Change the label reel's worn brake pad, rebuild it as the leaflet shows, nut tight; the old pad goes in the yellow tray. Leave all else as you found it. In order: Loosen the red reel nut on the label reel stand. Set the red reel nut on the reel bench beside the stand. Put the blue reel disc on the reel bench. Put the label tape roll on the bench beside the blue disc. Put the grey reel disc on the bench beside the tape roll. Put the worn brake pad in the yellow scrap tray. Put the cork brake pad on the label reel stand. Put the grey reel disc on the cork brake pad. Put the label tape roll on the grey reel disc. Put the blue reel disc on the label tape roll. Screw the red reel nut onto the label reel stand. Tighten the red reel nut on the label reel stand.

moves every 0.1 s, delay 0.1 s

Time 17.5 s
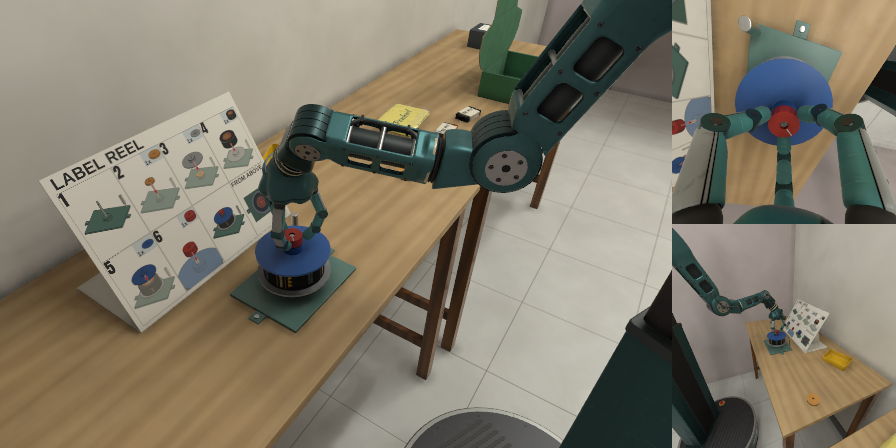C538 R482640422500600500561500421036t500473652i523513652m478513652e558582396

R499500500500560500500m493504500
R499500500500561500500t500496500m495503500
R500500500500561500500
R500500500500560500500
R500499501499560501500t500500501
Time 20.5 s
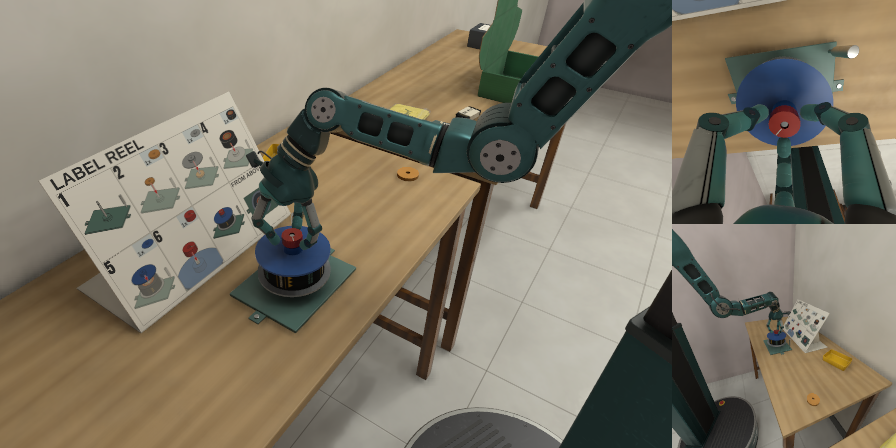C538 R482640422500600500595500531041t500472653i525515652m474515652e560583402

R501501501500474500500t500502499i499499499m501499499
R501501501501454500500t500506497i494497497m505497497
R500501501500442500500t500510495i490494494m509495494
R500500501500439499500m510494495
R500500501500439500500
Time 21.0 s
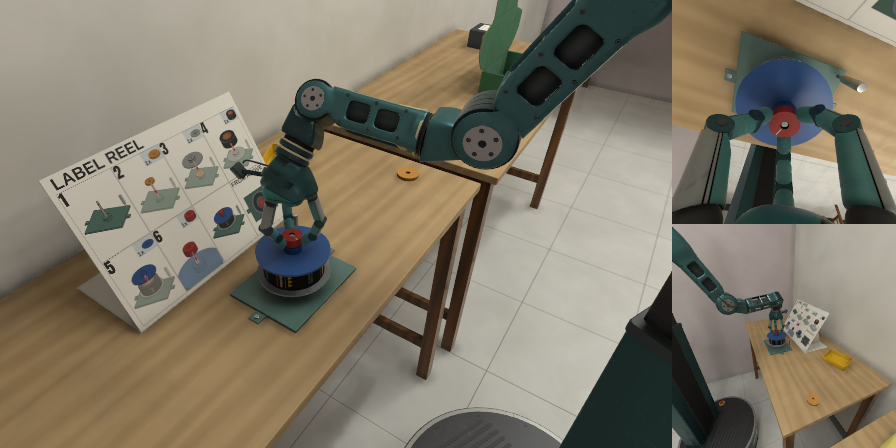C538 R482640422500600501556500583031t500477652i521512652m479512652e550576409

R500499501500439500500m509495496
R500499501501439501500
R499499500501439501500
R499499500502439501500
R499499500502439501500
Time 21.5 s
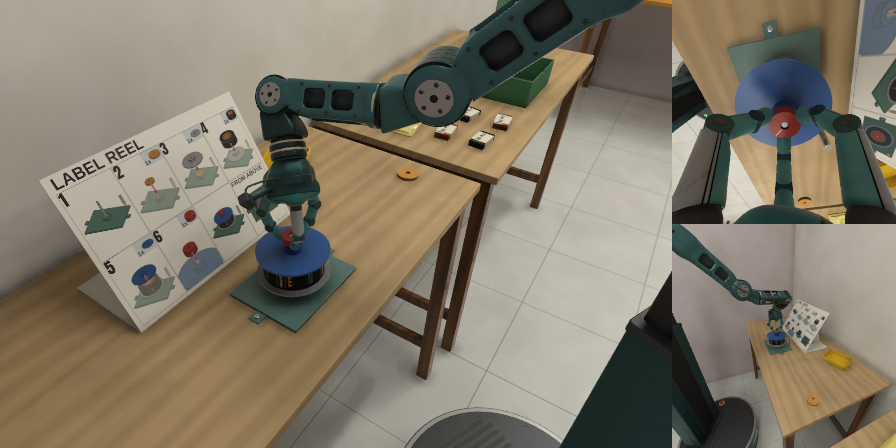C538 R483641422497600501464498593031t500477652i521512652m479512651e536565413

R499499500503439500500
R499499500503439499500
R498499500503439499500
R498499499503439499500
R499499499503438498500
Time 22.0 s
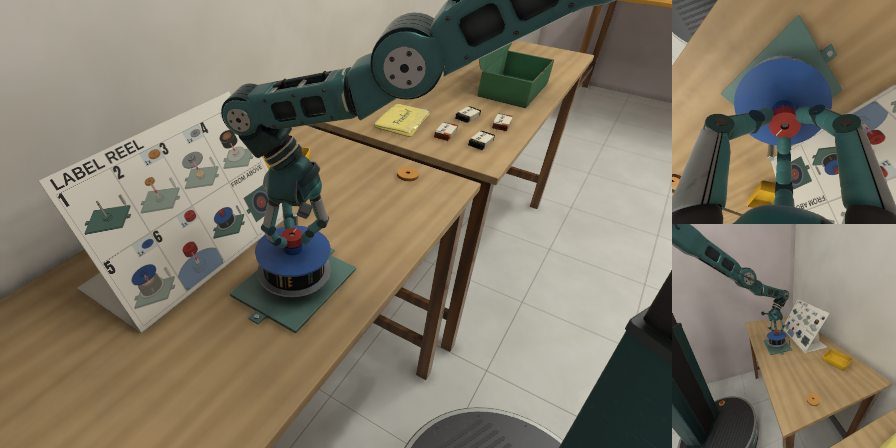C538 R483640422496600500401496514031t500477652i521512652m479512651e526555408

R499499499502438498500
R499499499502439498500
R499499499501439498500
R499499499501439499500
R500499499501438499500
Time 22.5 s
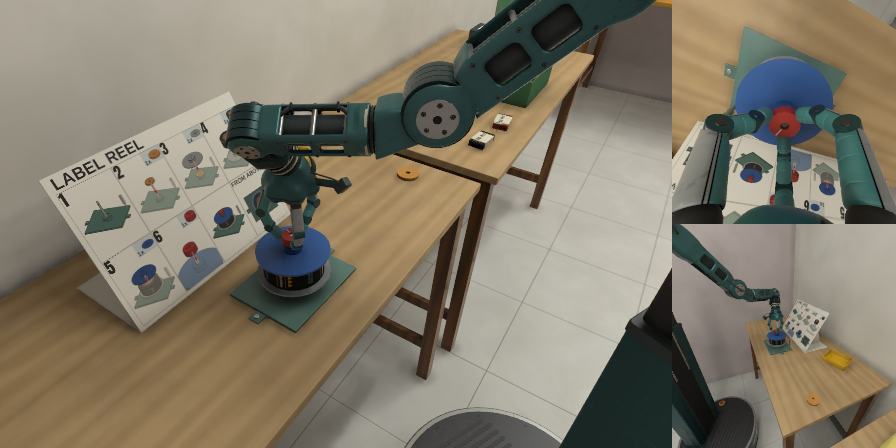C538 R482640422499600499440499420031t500477652i521512651m479512652e536569398

R500499498501438500500
R501499499501438501500
R501499499501439501500
R501499499501443501500i491493496m509494496
R501499499501463501500i491493496m509494496
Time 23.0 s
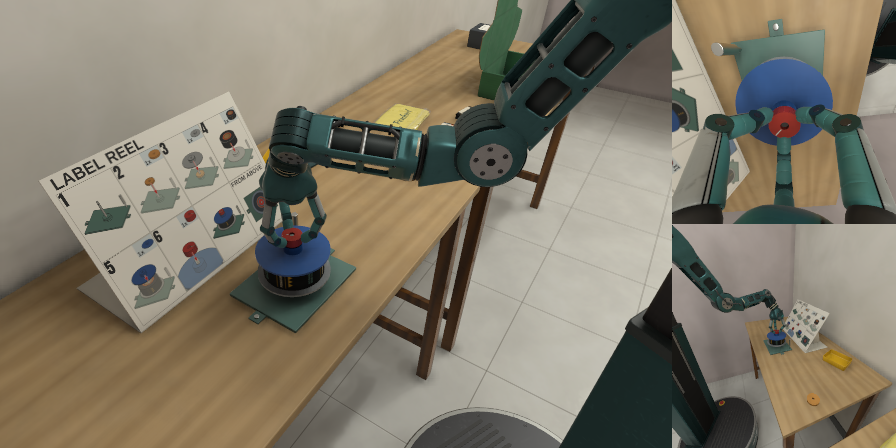C538 R482640422501600500542499409031t500477652i521512651m479512651e554581396

R501499500500485501500i491493496m509494496
Ri491493496m509494496
Ri491493496m509494496
Rt500507498i493495497m506496497
R501499500500501501500t500502499i498498499m502498499
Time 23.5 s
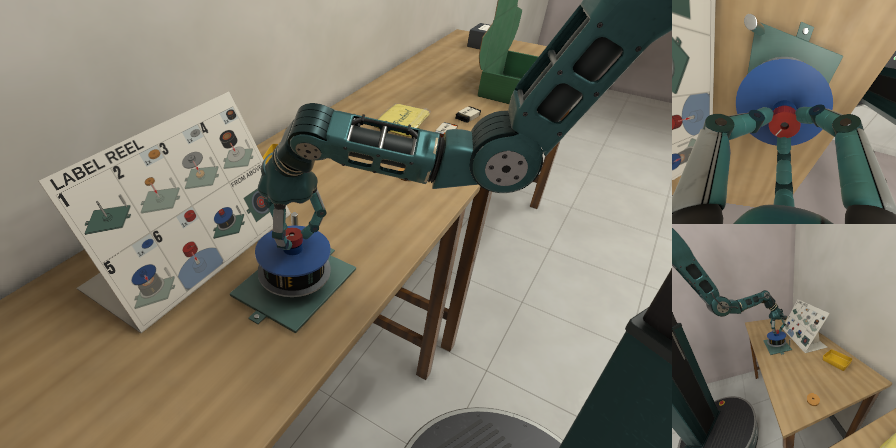C538 R482640422500600500569500428031t500477652i521512652m479512651e559583396

R501499499500502501500t500499500i501500500m499500500
R501499499500503500500t500499500i501501500m499501500
R501500500500507500500t500498500i502501500m498501500
R501500500500526500500i502501500m498501500
R500500499500546500500t500494499i505503500m495503500
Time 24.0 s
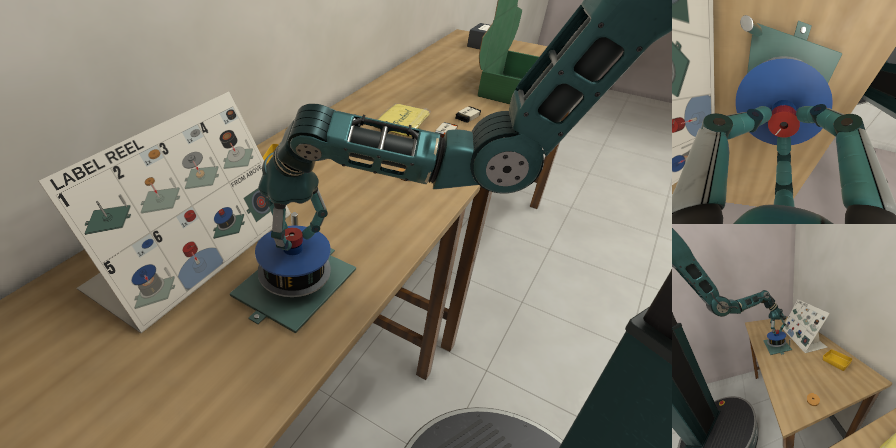C538 R482640422500600500565500424036t500474653i522513652m478513652e559583396

R499500499500557500500t500494499
R499500500500560500500t500495500
R499500501500560500500i502501501m498501501
R499499501500560500500
R500499501499560501500
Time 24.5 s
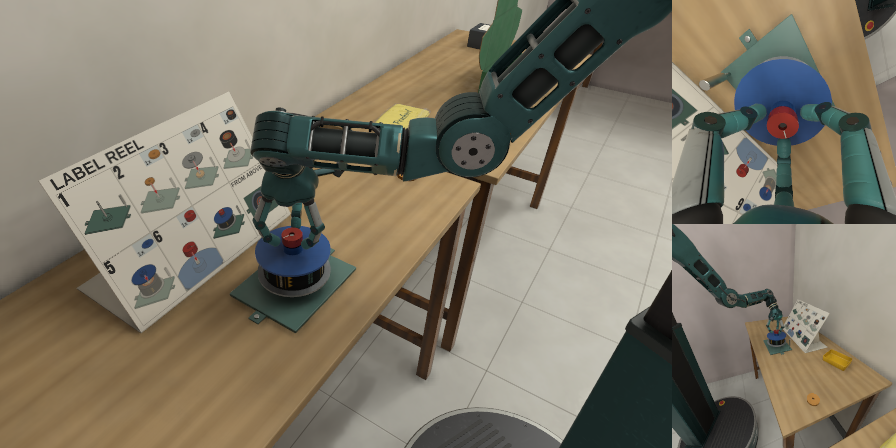C538 R482640421499600500477500403047t500467652i527516652m473516652e544575396

R500499500499560502500
R500499500499560502500
R500499501499560502500
R500499501498560502500
R501500501497560501500
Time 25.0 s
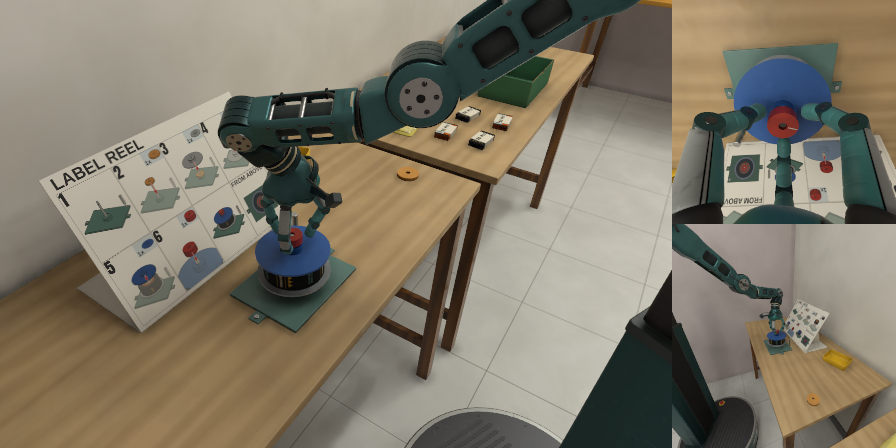C538 R482640421496600502404496473048t500467652i528516653m472516653e529560403

R500500501497560501500
R500500501497560501500
R500500500497560500500
R500500500497560500500
R500500501497560500500
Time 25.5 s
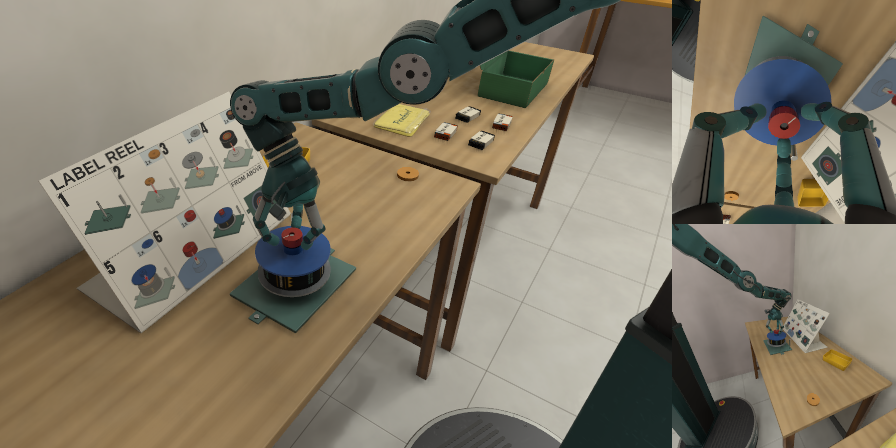C538 R482640422498600502437497578048t500467652i528516653m472516653e532561413

R500501501498560500500
R500501501498560500500
R500501500499560500500
R501500500499560500500
R501500499500559500500
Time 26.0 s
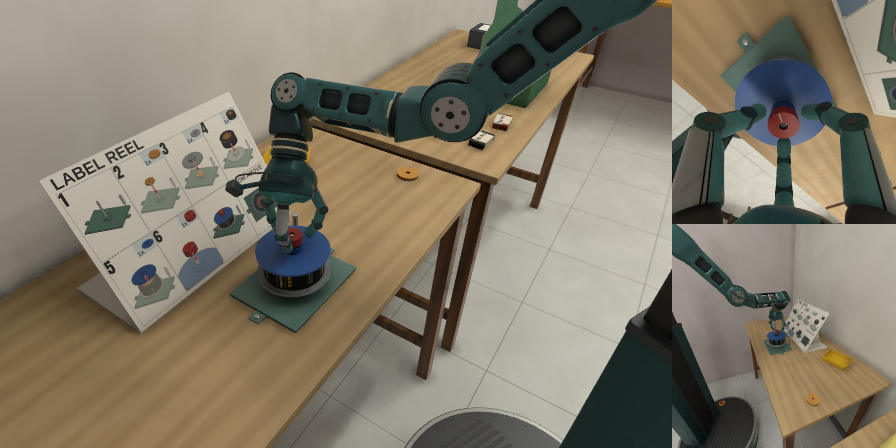C538 R482640422500600501528499596048t500467652i528516653m472516653e546573411

R501500499500559501500
R500501499500556501500
R500500500500537501500
R499500500501515501500
hold
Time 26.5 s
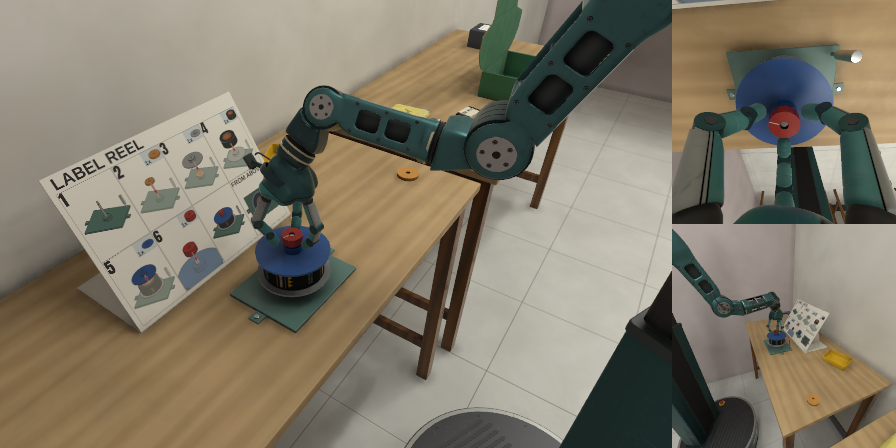C538 R482640422500600499594500534048t500467652i528516653m472516653e560582403

hold
R501500500500498500500t500502500i497498500m503498500
R501500500500497500500t500508500i492496500m508496500
R501500500500496500500t500512500i489494500m511494500
R500500501500493500500t500512500i490494500m510494500
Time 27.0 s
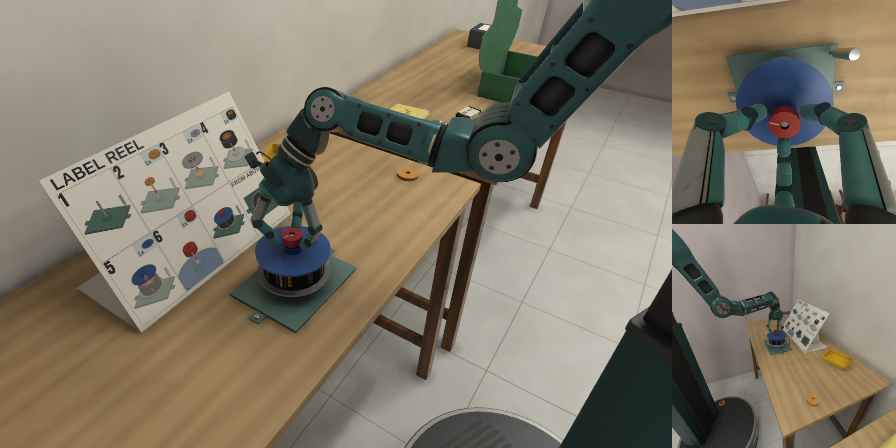C538 R482640422499600500594500535039t500472652i524514653m476514653e560583403

R500500500500474499500t500505500i500500499m505497499
R500501500500454499500t500502498i494497497m504497497
R500501500500443500500t500506496i489494494m509495495
R500500501500440500500t500510495i484491493m513493493
R499500500500440500500
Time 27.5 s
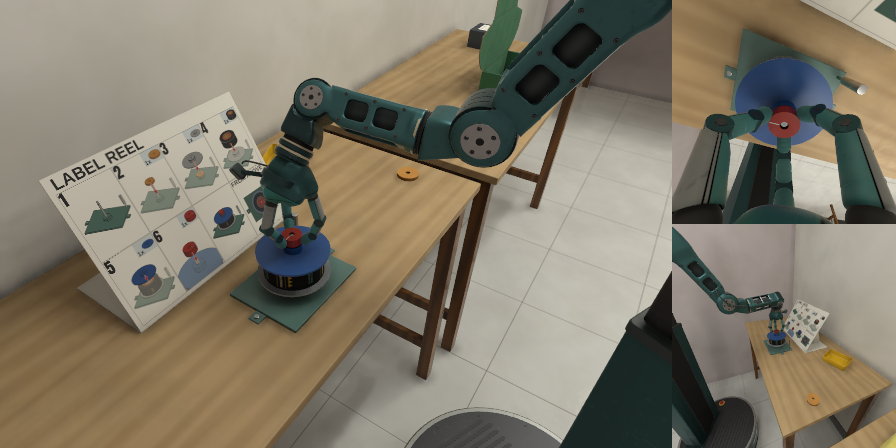C538 R482640422500600501562500578033t500475652i522513653m480512653e553578408

R499499500500440500500
R500499500501440501500i486492494
R500499499502440502500
R500499499502440501500
R500499499502440501500
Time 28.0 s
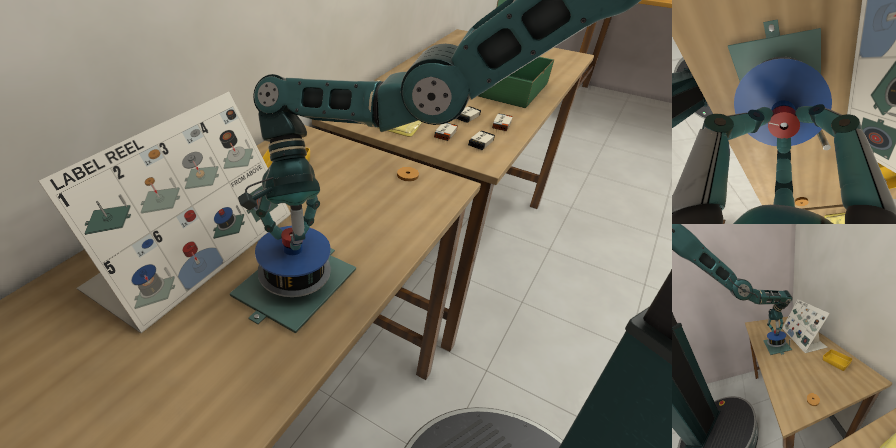C538 R482640422497600501462498592031t500476652i522512653m480511652e536565413

R500499499503440500500
R500499499503440500500
R499499499503440499500
R499499499503440499500
R499499499502440499500
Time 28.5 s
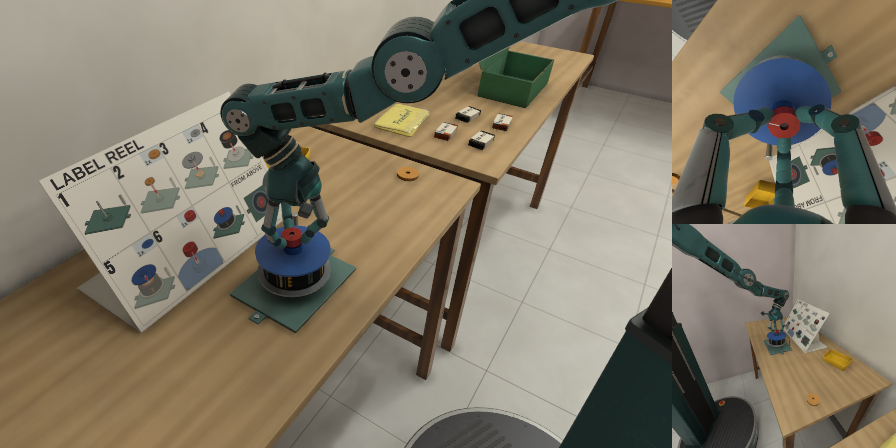C538 R482640422496600501401496512031t500476652i522512653m480512652e526556408

R500499499502439498500
R500499499502439498500
R500500499502440499500
R500500499501440500500
R500499499501439500500
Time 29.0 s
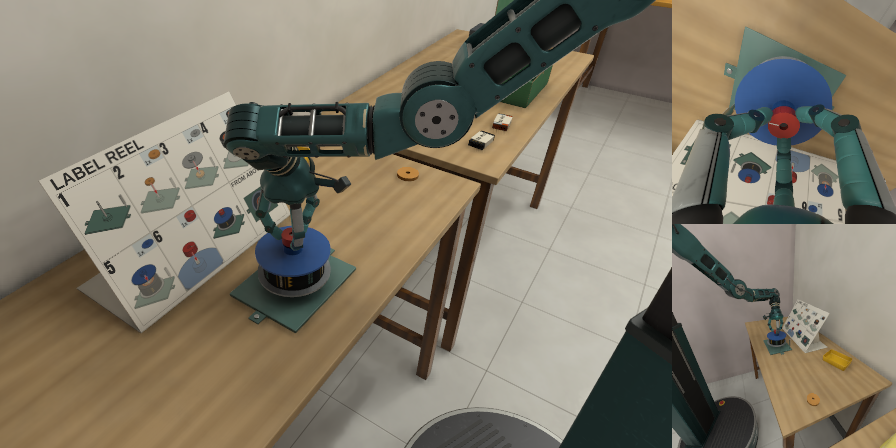C538 R482640422500600499441499419031t500476652i521512653m480512652e536569398

R500499500500439501500
R501500500500439501500
R501499500500439502500
R501499500501443502500
R500499500501464502500
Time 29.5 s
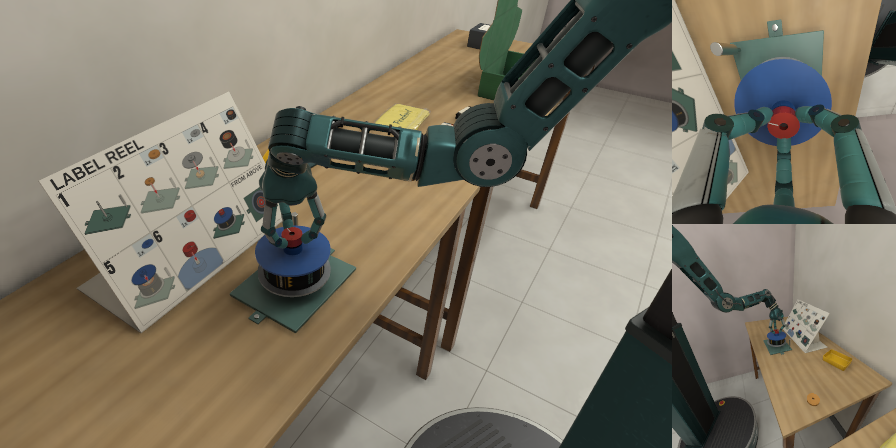C538 R482640422501600499542499409031t500476652i521512653m480512652e554581396

R500499500500485502500
hold
hold
R500499500500502501500t500507498i490494496m510494496
R500499500500503501500t500502499i496498499m503498499
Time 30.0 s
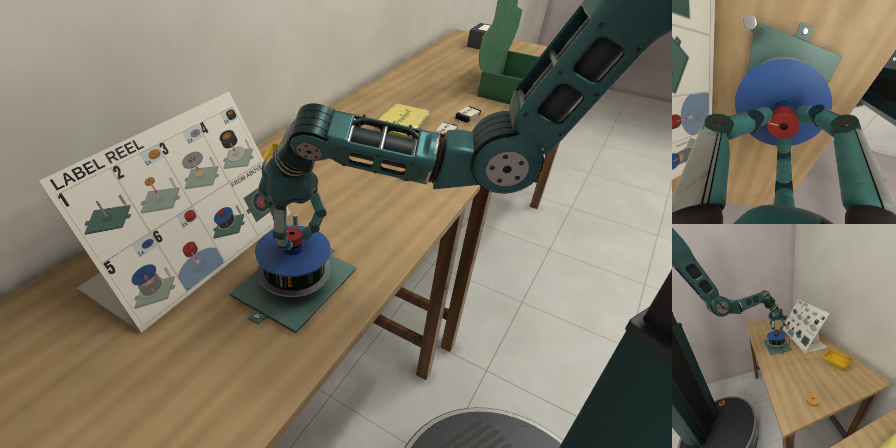C538 R482640422500600500569500428031t500476652i521512653m480512652e559583396

R500499500500503501500t500499500i501500500m499500500
R500500500499507501500t500499500i501501500m499501500
R500500500499526500500t500498500i502501500m499501500
R500500500499546500500t500498500i502501500m498501500
R499500499500557500500t500494500i505503500m494503500
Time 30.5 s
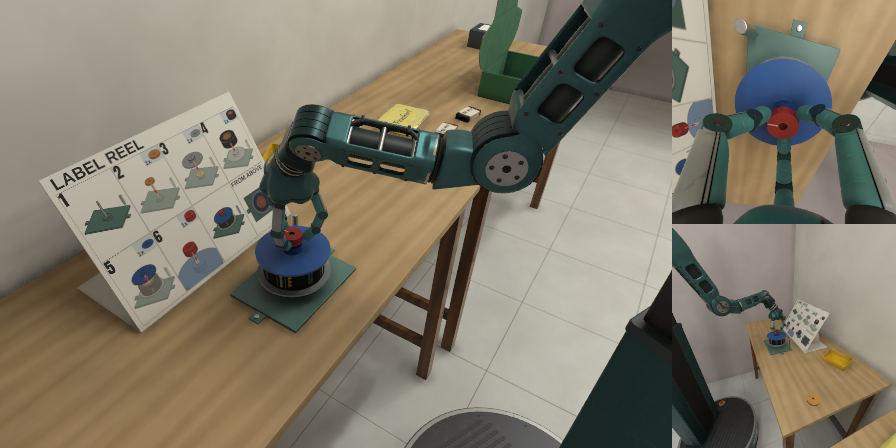C538 R483640422500600499556500417036t500474652i523513653m478513653e558582396

R498500500500560500500t500494499m494503499
R498499500500560500500t500496500
R499499501500560500500t500499500m498501499
R500499500499560500500i501500499
R501499501499560501500
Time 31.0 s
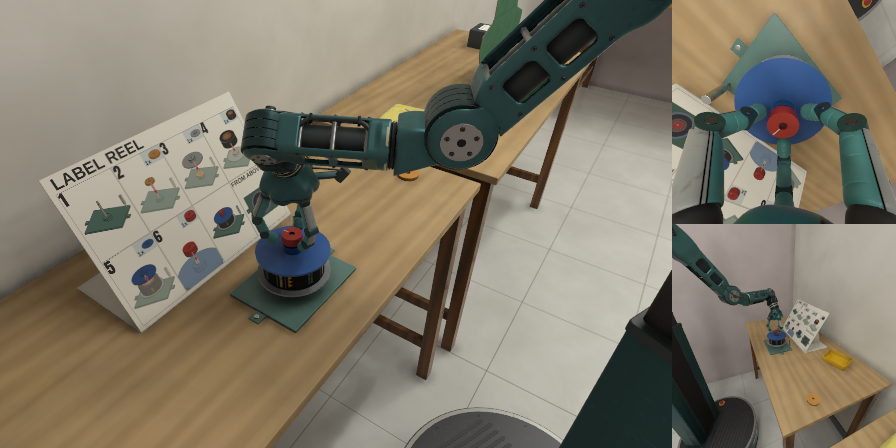C538 R482640422498600500448499415048t500468652i527516653m472516652e537569398

R500499500499560502500
R500500501499559502500m500500501
R500500501498559502500
R501499501497559502500
R500499501497560501500
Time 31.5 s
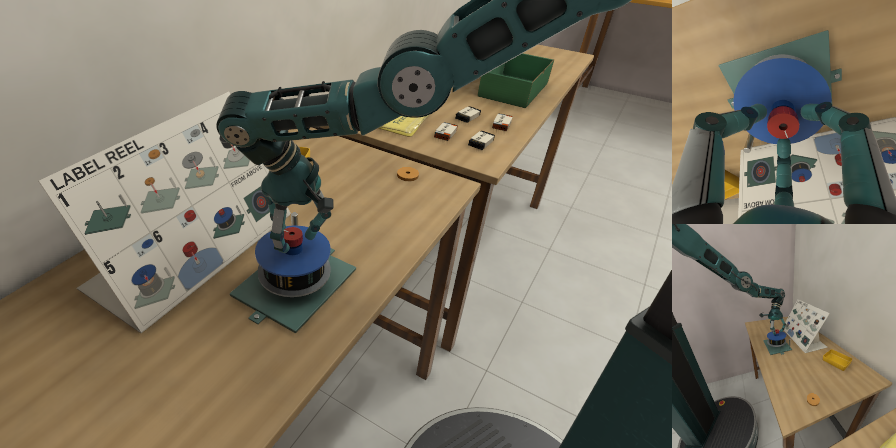C538 R482640422495600502400496493048t500468652i528516652m472516653e527558405

R500500501497560500500
R500500501497560500500
R500501500497560500500
R500500500497560500500
R500500500497560499500
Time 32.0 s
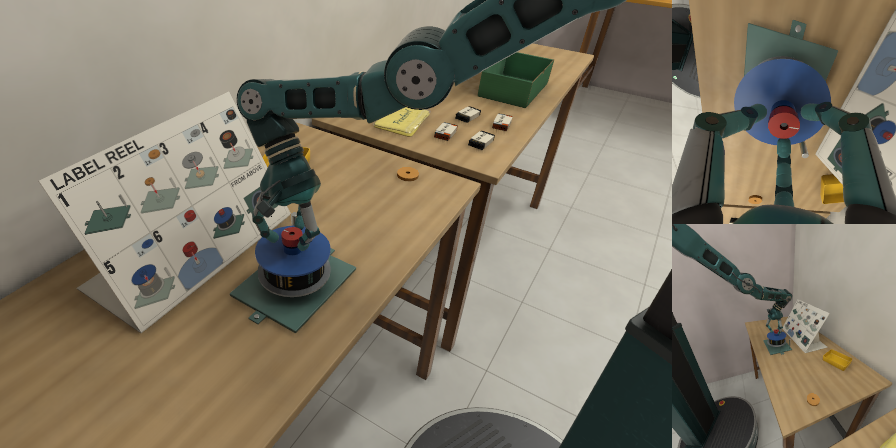C538 R482640422497600502445497584048t500468652i528516652m472516653e533561413

R501501500498560500500
R500501500499560500500
R501501500499560500500
R500500500500560500500
R501500500500560500500
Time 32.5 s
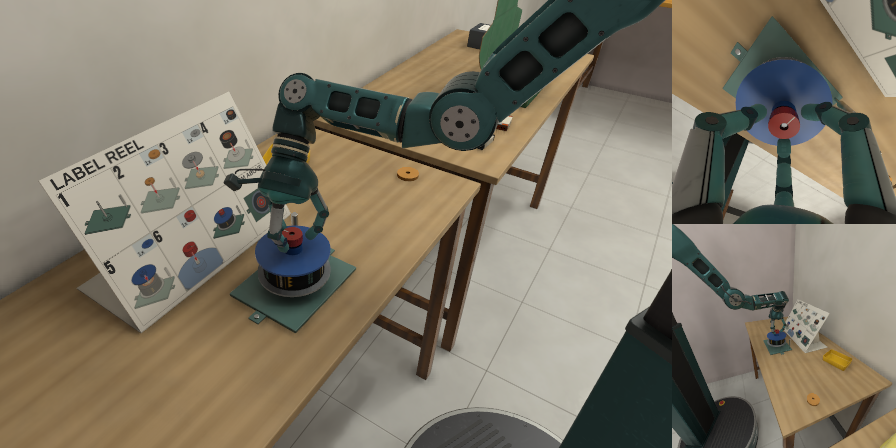C538 R482640422500600500546500589048t500468652i528516652m472516653e550576410

R500500499500556501500
R500500499500536502500
R500500500501514501500
hold
hold
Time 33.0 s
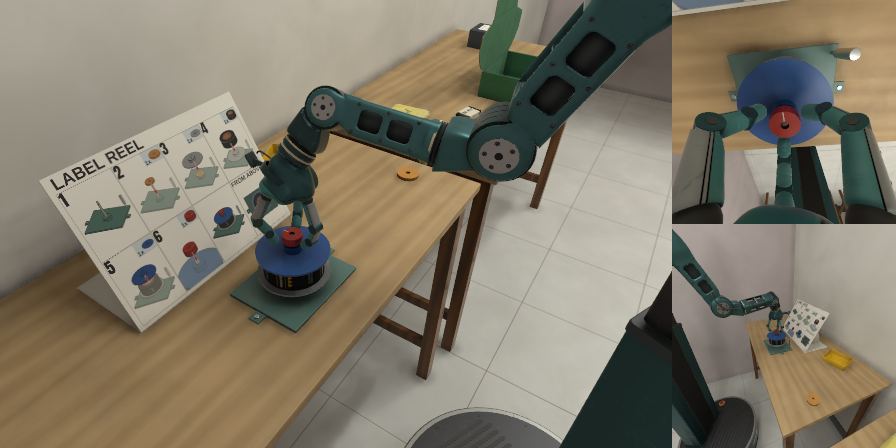C538 R482640421499600499594501534048t500468652i528516652m472516653e560583403

hold
hold
R501500500500499500500t500505500i496498500m506497499
R501500500500497500500t500511500i491495500m510494499
R500500500500497500500t500512500i490494500m511494500
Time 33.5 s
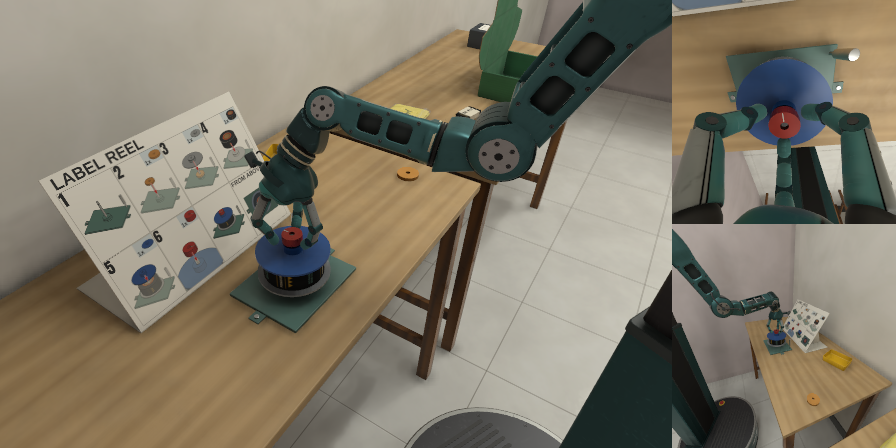C538 R482640422499600500594501535044t500470652i526515652m474515653e560583403

R499500500500493500500t500505500i496498500m503498500
R500500500500474499500t500502498i497498498m504498498
R500501501501454499500t500506496i491495495m510494494
R500500501500443500500m509495495
R499499501500440500500t500508497i490494495m510494495
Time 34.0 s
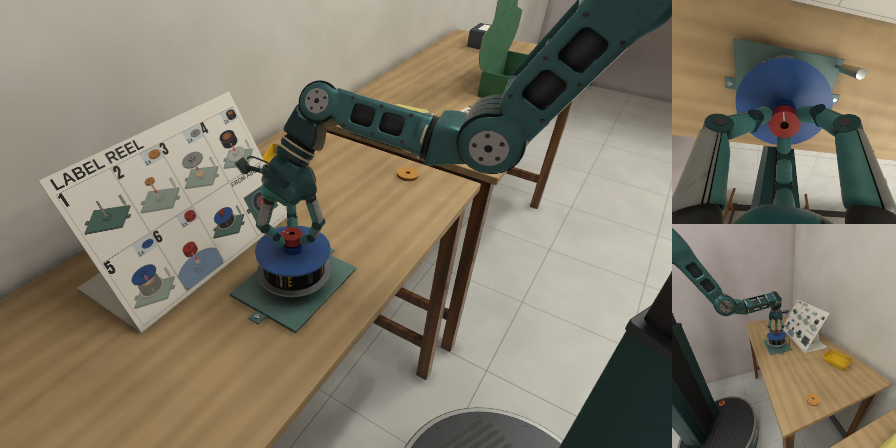C538 R483640422500600501576499565032t500475652i522513652m480512652e556580406

R499499501500440501500t500509497i489494495m511494495
R499499500500440501500t500510496i488493494m512493494
R499499500501440501500
R499499500502440501500t500509496
R499498500502440501500
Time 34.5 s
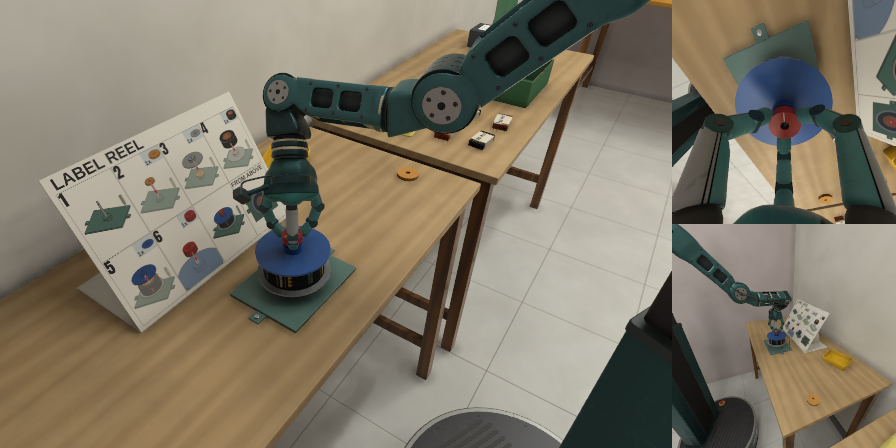C538 R483640422498600501481499598031t500477652i521512652m480512651e539568413

R499498499503440501500
R499498499503440500500
R499498499503440500500
R499498498503439499500
R499499498504440499500
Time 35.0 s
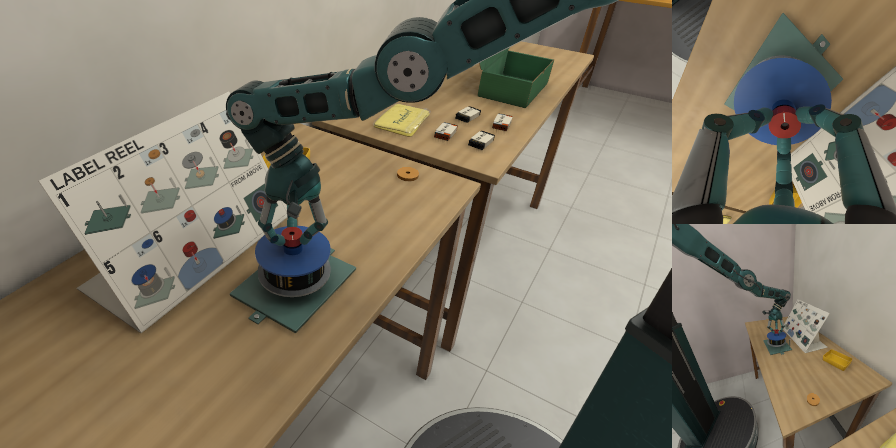C538 R483640422495600500405495532031t500477651i521512652m480512651e527557410

R499499498503440498500
R499499498503439498500
R500499498502439498500
R500499498502439499500
R501499498501440499500
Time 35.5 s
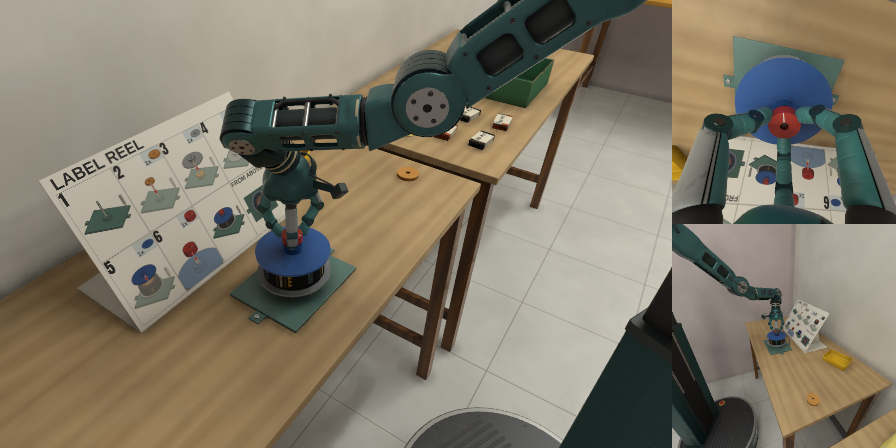C538 R482640422498600499426498433031t500476651i521512651m480512651e533566400

R501499499501439500500
R501499499501439501500
R502498499501440501500
R502499499501440501500
R502498500501443501500
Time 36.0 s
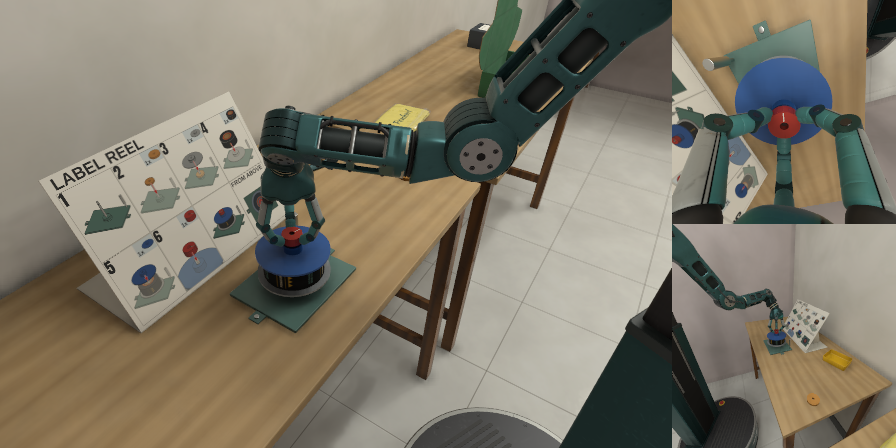C538 R482640422501600499522499402031t500476651i521512651m480512651e551579396

R501496500501463502500
R501495500501485502500
R501496500
hold
hold
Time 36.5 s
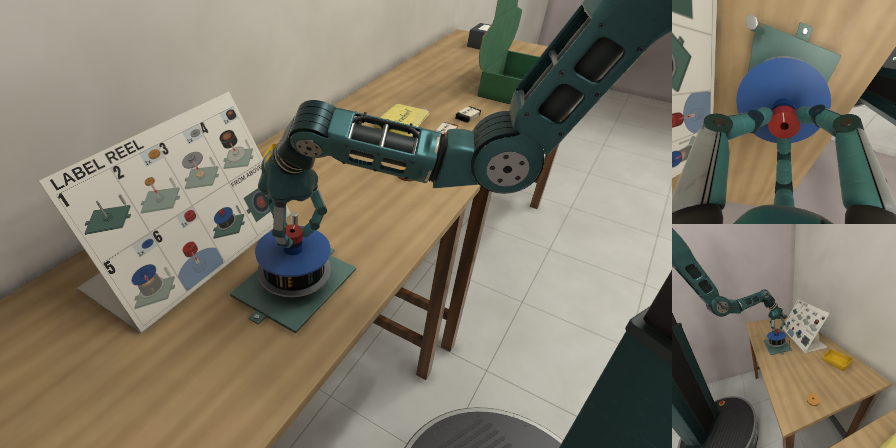C538 R482639421500600500569500428031t500476651i521512651m480512651e559583396

R500489500
R500481499t500505498i492495497m508495497
R498484491500498500500t500506498i491494496m509494496
R496494480499496500500i492495497m508495497
R492504466500493500500t500505498
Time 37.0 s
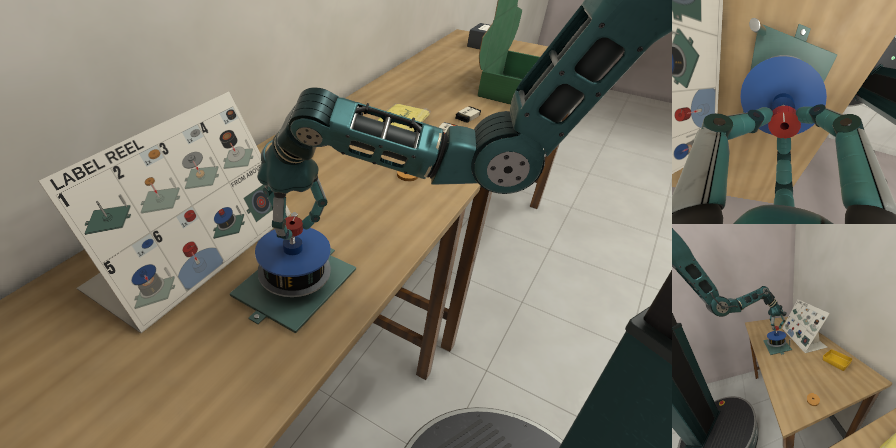C538 R482634420500600500570500428031t500476651i521512652m480512651e559583396

R490513455500491500500
R489520450500490500500
R489522450500490500500t500506498i491494496m508495496
R489525452499490501500t500507497i489493495m510494495
R490528454499490501500t500509497i488492494m511493494
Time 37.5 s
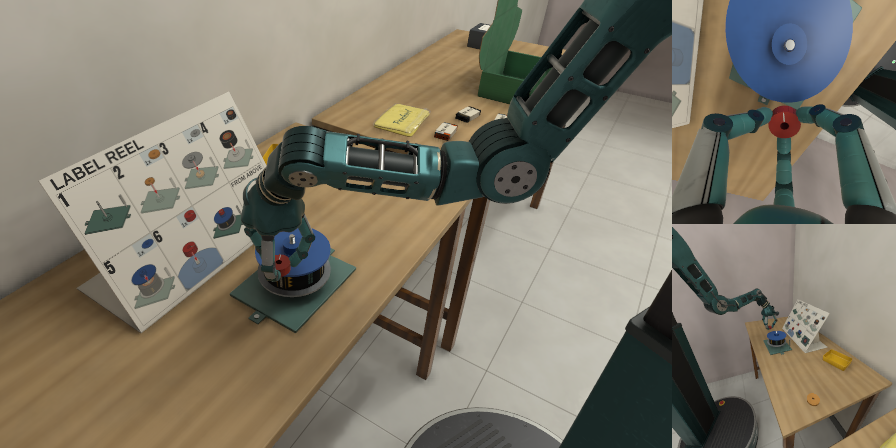C538 R477641399500600501580500440032t500476651i522512652m480512651e557582389

R491533457499491500500i487492494m512493494
R491536461500492500500i487492494
R493540470500494501500i487492494
R495539479500496501500i487492494
R498530490
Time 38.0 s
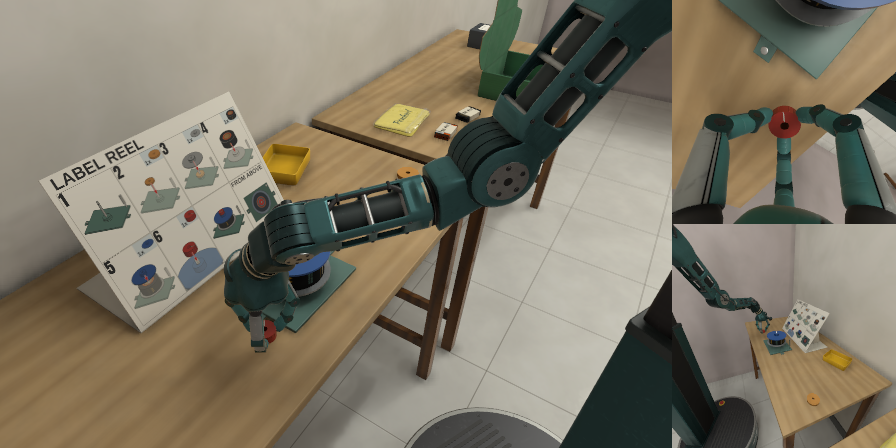C538 R472660377500600500588500453031t500476652i521512651m480511651e546576380

R499519496499499500500
R501510500
hold
Rt500505498i492494496m507496497
Ri492494496
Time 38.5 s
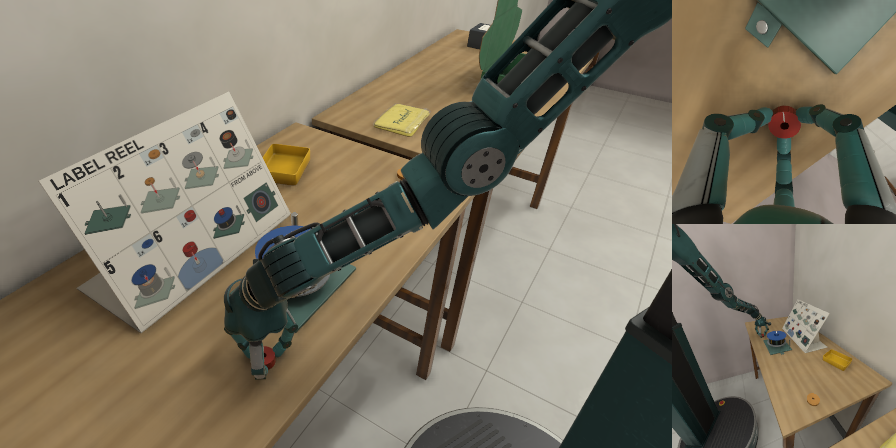C538 R472667375500600500589500454031t500476652i521512651m480511651e541572379

Rt500504499i494495498m505497498
Rt500502499i498498499m502499499
Rt500499500i501500500m500500499
R500499501500501500500m499500500
R500498500t500498500i501501500m499501500
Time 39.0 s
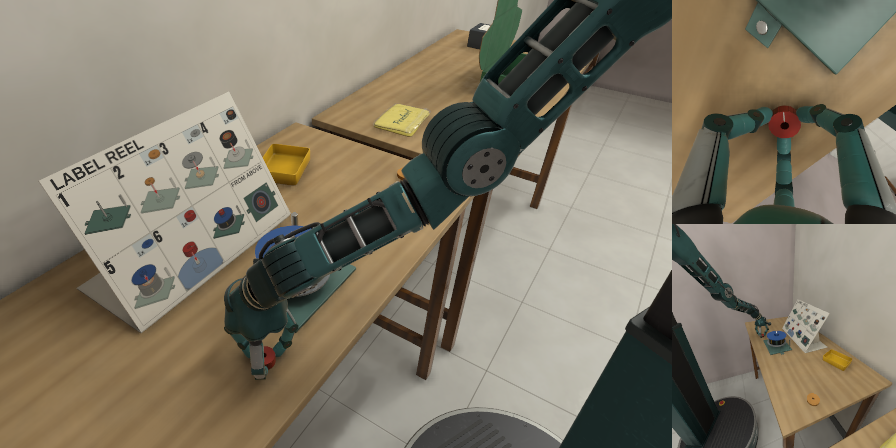C538 R472667375500600500589500454033t500475652i523513652m479512651e541572379

R500493500t500498500i502501500m498501500
R500487501t500494500i505503500m494503500
R502475508500502501500t500493500i506503500m493504501
R504465515500503500500
R507460526500505500500m496502501
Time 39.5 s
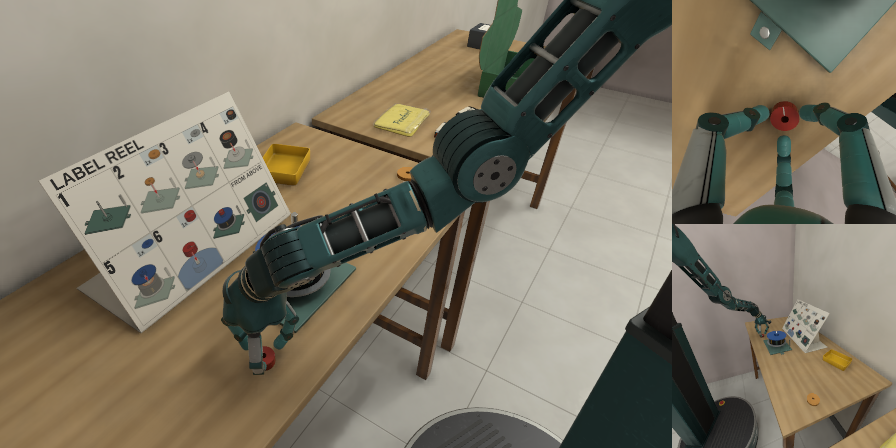C538 R472662376499600500588500453044t500469652i527516652m475515651e547576380

R508462535500507500500t500498500
R510467543500509499500
R510471546500509499500
R510475549501509499500
R511478550501510500500
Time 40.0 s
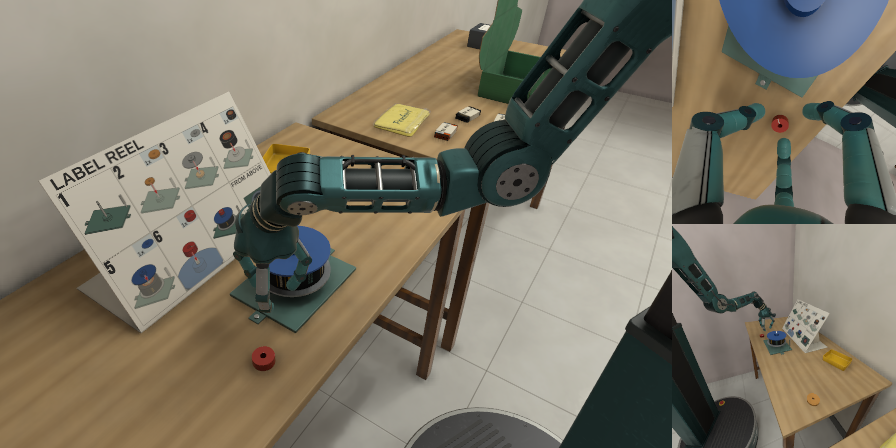C538 R476643394499600499581500442051t500466652i529517652m471517652e557582388

R511483551500510500500
R511489549500510500500
R509498539501508499500
R505506526501505499500
R502515513
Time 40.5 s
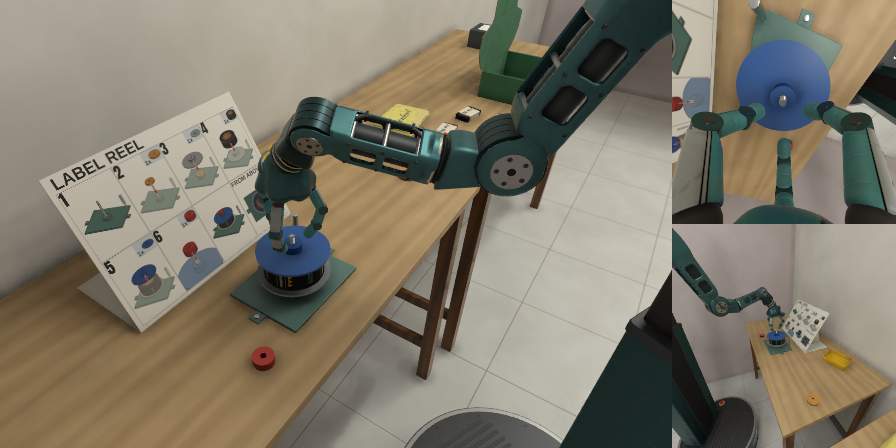C538 R482636418499600500571500429051t500466652i529517652m471517652e560583395

R501521504500501500500
R500519500
R500513500
R500506500
hold
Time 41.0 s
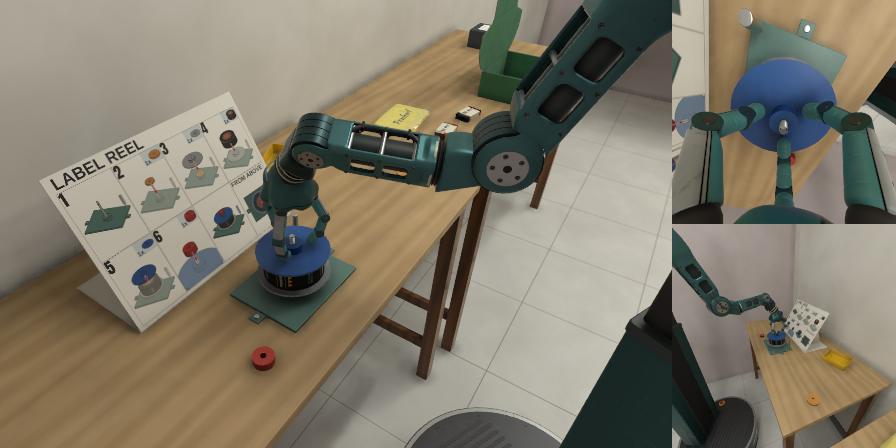C538 R482644422500600500569500428051t500466652i529517652m471517652e559583396

R500500500
hold
Rt500501500i499499500m502499500
Rt500507500i494497500m506496500
Rt500511500i490494500m509495500
Rt500503500i498499500m502499500
Rt500508498i489494496m512493496
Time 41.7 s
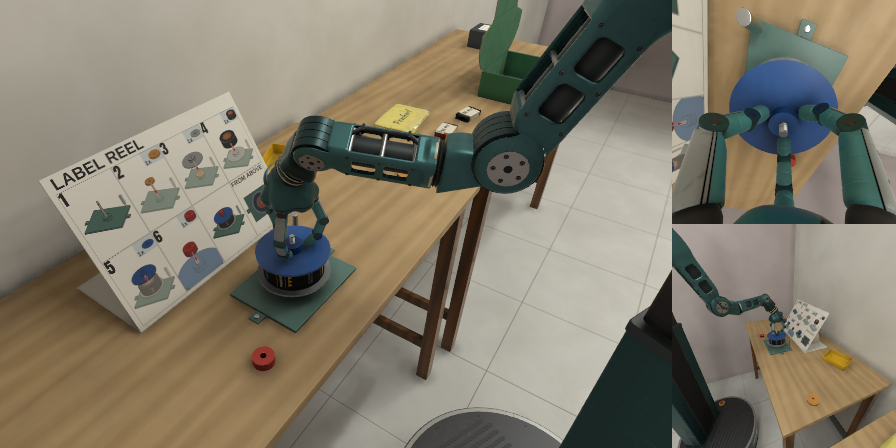C538 R482645422500600500569500428037t500473652i523514652m477513652e559583396

Rt500502500i498499500m503498500
Rt500505499i493496498m507496498
Rt500513495i484490492m516491492
Rt500521489i473484483m527485482
Rt500521489
R500499500t500520490i475486485m525486484
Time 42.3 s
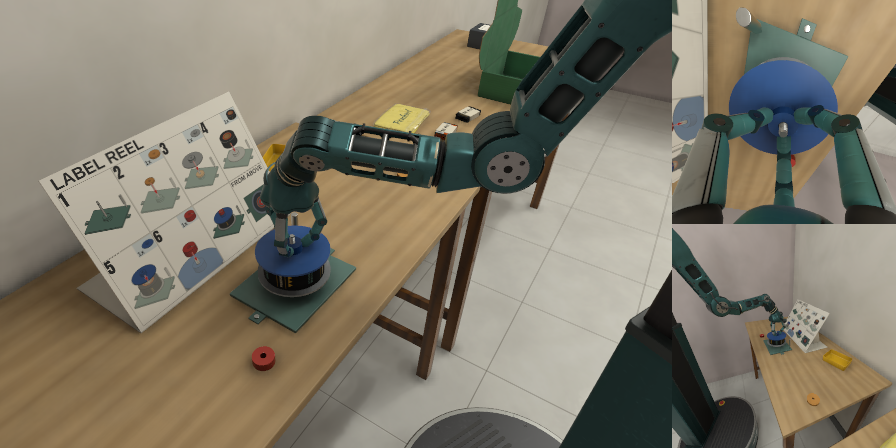C538 R482645422500600500569500428028t500477651i519511651m481511651e559583396

R500492500i475485484m526485483
R500482500t500520490
R500471500i474485484
R501466500
R504468504500501500500
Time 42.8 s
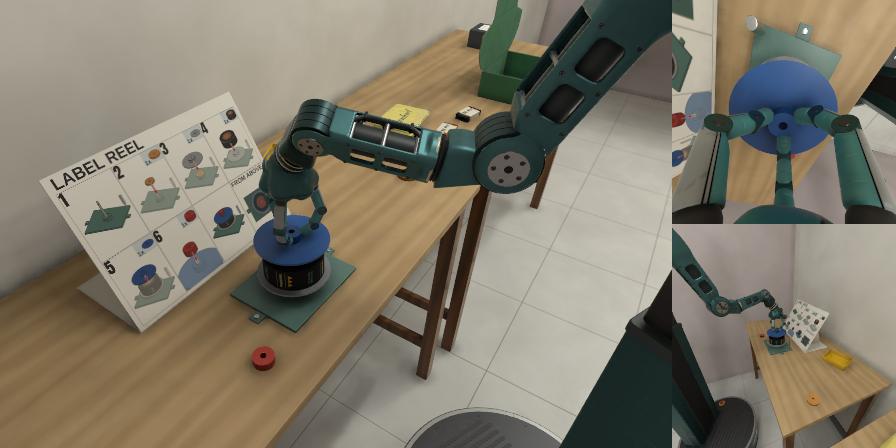C538 R483635422499600500569500428028t500477651i519511651m481511651e560583396

R510475509500502500500
R521488519500503499500
R531500528500505499500
R537512533500506500500
R539520534500506500500
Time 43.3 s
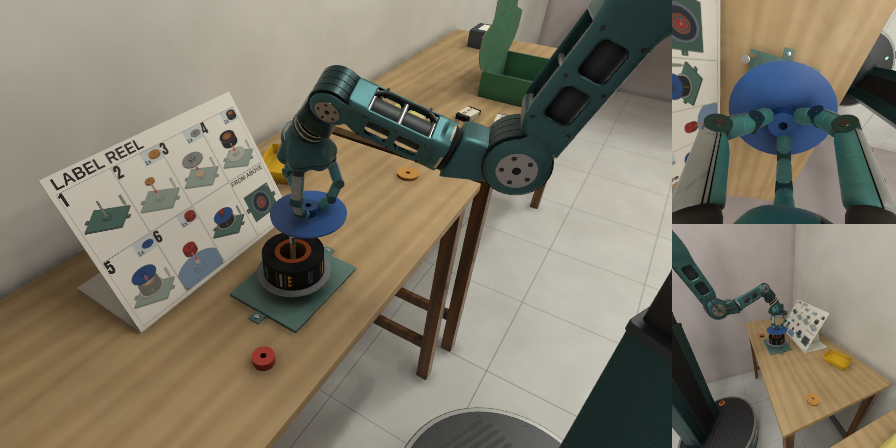C538 R492629430500600500565500424028t500477651i519511651m481511651e564585398

R538525534500506500500
R536528533500506500500
R535530532501506500500
R534533530501506499500
R533535530501505499500
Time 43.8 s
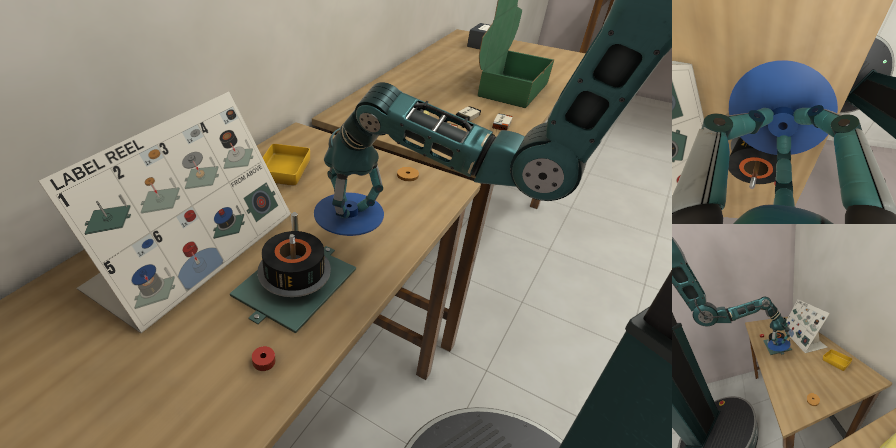C538 R511643447499600500556500417028t500477651i519511651m481511651e577588399

R531537528500505500500
R526538523500504500500
R519537517501503500500
R510529509
R504520503
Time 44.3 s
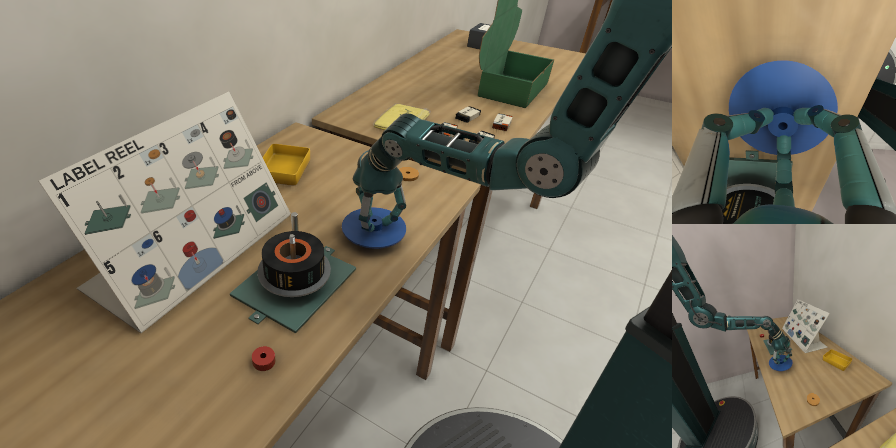C538 R524663459500600499550500414028t500477651i519511651m481511651e580588400

R500509500
R500503500
hold
R500500500
Rt500516492i478488487m522488487
R500500500500501500500t500506497i491495496m509495496
Rt500499500i500500501m500500501
